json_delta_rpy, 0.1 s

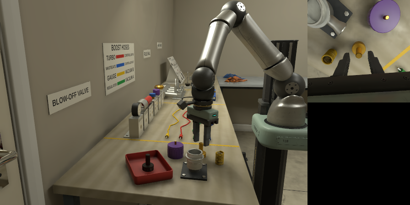R 302 -352 62, 0 0 -100, -71 -71 0, 40. Base. Camera 1146 -349 400, -95 -20 -23, -20 98 -1

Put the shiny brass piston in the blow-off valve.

{"arm": {"position": {"x": 0.3, "y": -0.2, "z": -5.4}}}
